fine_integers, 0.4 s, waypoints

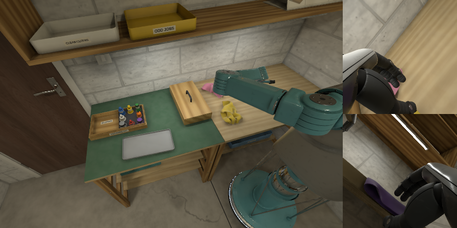R 248 -267 793, 91 0 -41, 41 0 91, 40, tips 15 19 124, 21 74 125, 4 74 125. L 509 50 932, 1 0 -100, -97 25 -1, 39, tips 15 -20 124, 21 -74 126, 4 -74 126. Base. Camera -122 687 1609, 65 -14 -75, -28 -96 -6
24773,-26709,79276,15173,15111,9788,4039,1526,1897,12447,2100,7431,12509,428,7441,12503,50921,5029,93230,-19164,24830,-100,3943,1465,-1966,12440,2146,-7385,12556,403,-7433,12567,0,0,0

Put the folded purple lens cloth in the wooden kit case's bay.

26351,-26712,79524,15185,15113,9779,3522,1529,2342,12390,2100,7231,12509,428,7291,12503,50926,5032,93228,-19164,24830,-100,3945,1480,-1990,12445,2142,-7392,12553,407,-7440,12563,-1,17,0
